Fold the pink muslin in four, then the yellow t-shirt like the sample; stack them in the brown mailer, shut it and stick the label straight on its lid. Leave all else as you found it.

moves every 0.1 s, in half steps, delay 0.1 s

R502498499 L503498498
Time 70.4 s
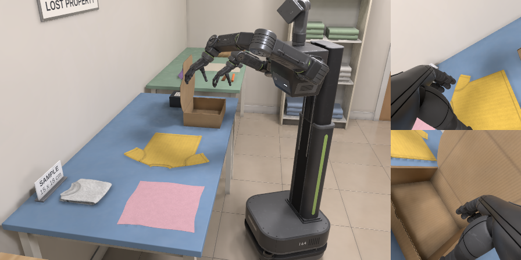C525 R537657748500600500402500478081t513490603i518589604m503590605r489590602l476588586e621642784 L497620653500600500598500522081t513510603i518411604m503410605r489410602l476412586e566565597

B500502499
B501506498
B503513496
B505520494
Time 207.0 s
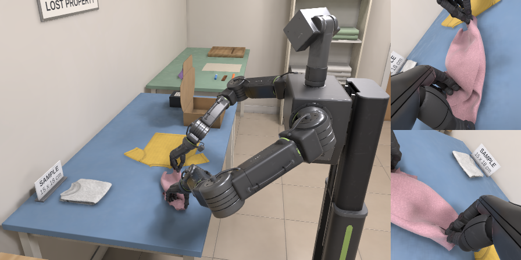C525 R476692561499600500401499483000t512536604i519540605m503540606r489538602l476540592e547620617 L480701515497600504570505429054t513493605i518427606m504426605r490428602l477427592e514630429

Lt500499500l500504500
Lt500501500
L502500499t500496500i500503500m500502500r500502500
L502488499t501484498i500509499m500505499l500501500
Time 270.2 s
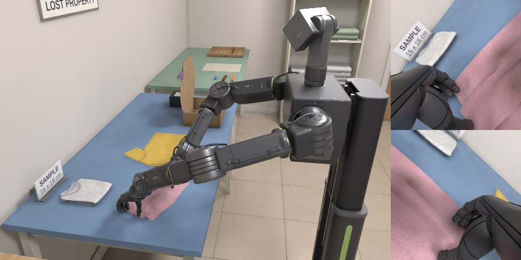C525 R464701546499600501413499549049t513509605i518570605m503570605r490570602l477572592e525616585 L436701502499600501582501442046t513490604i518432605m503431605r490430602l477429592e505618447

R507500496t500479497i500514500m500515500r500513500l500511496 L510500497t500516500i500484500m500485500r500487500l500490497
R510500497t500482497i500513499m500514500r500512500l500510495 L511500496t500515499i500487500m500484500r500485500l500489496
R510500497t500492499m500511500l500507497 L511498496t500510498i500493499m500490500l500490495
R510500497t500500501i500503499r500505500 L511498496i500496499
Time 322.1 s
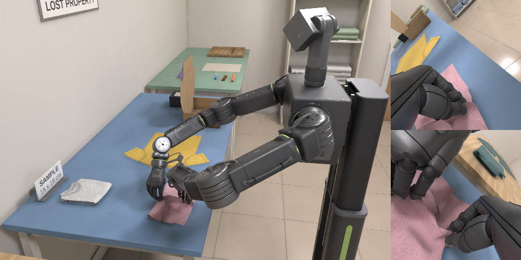C525 R461697519500600500482500402000t513532605i518543606m501541605r489538602l477539592e526629572 L489697513500600500482500402000t513468605i518458606m502459606r489462602l477460592e511623429

R503484501 L501486502
L503490501
hold
hold
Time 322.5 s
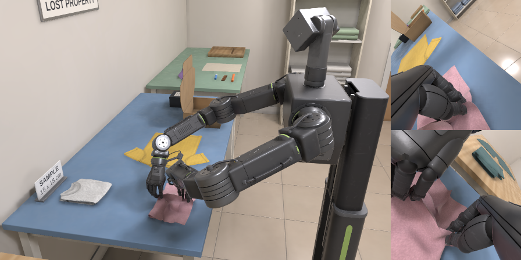C525 R461695519500600500482500402000t513532605i518543606m501541605r489538602l477539592e525628573 L489695513500600500482500402000t513468605i518458606m502459606r489462602l477460592e511622429

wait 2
R503488501 L503490501
R503476501 L503478501
R503460501 L503462501
R504450500 L503452501
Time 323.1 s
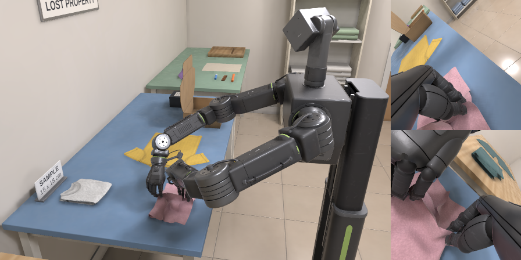C525 R461694519500600500482500402000t513532605i518543606m501541605r489538602l477539592e525627574 L489694513500600500482500402000t513468605i518458606m502459606r489462603l477460592e511621428

R504442500 L502444499
R504438500 L502440499e494466494
R502436496e494462513 L502436499497500499500
R501436495 L501436497
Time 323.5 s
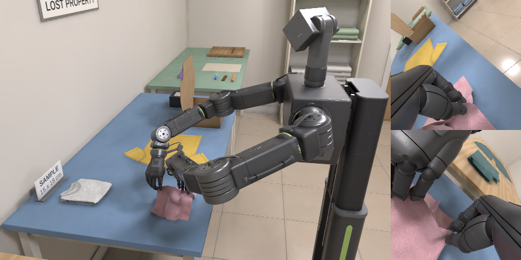C525 R461684518500600500482500402000t513532605i518543606m501541605r489538602l477539592e524622578 L489684513500600500482500402000t513468605i518457606m502459607r489462602l477460592e511616426

R501434490 L501434490
R500432484 L500434484
R504508502 L503498501
hold
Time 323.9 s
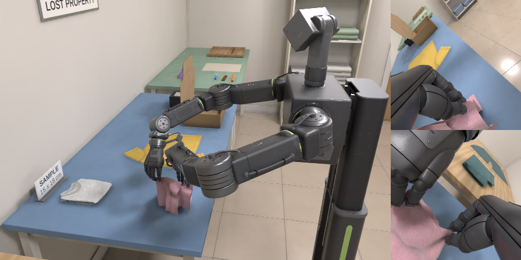C525 R461673517500600500482500402000t513532605i518543606m501541605r489538602l477539592e523615580 L489678512500600499482499402000t513467605i519457606m502459607r489462602l477460592e510612425

hold
R502504503
hold
hold
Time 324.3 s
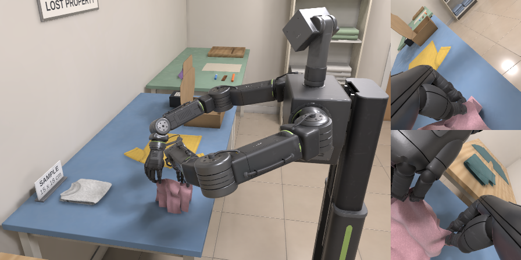C525 R461677518500600500482500402000t513532605i518543606m501541605r489538602l477539592e524618580 L489677512500600499482499402000t513467605i519457606m502459607r489462602l477460592e510612425

hold
hold
hold
hold
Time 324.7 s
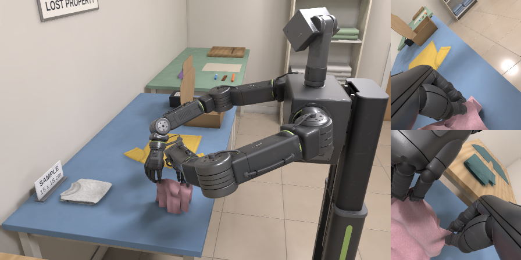C525 R461677518500600500482500402000t513532605i518543606m501541605r489538602l477539592e524618580 L489677512500600499482499402000t513467605i519457606m502459607r489462602l477460592e510612425

hold
Li497520490r500495500l499498500
Lr501493500l499494500
Lr501493500l498492501
Lr501493500l498490502
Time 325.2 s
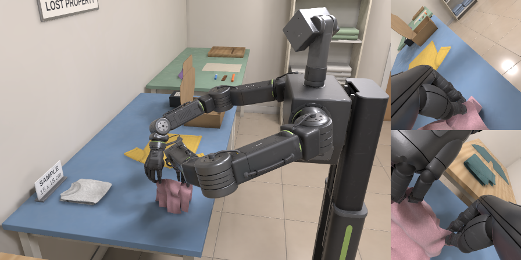C525 R461677518500600500482500402000t513532605i518543606m501541605r489538602l477539592e524618580 L489677512500600499482499402000t513467605i518457606m502459606r490457602l477456592e510612425

Lr500493499l498488502
Lr500493499l499489501
Lr500491500l501490500
Lr500490501l502491499
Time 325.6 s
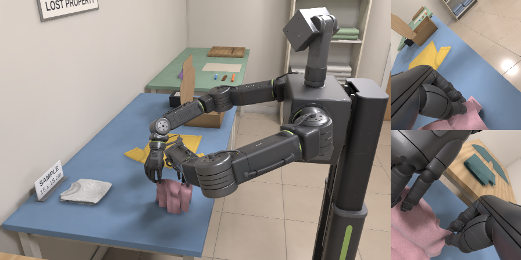C525 R461677518500600500482500402000t513532605i518543606m501541605r489538602l477539592e524618580 L489677512500600499482499402000t513467605i518457606m502459606r490448601l474442594e510612425

Lr499489501l503491498
Lr499489500l501492498
hold
hold
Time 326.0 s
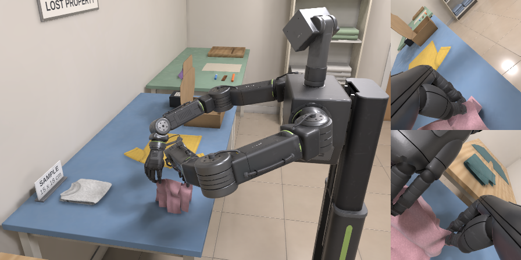C525 R461677518500600500482500402000t513532605i518543606m501541605r489538602l477539592e524618580 L489677512500600499482499402000t513467605i518457606m502459606r489435602l477431592e510612425

hold
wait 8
R503492501 L503494501
R503486498 L502486499
R502478496 L502478496501500502500
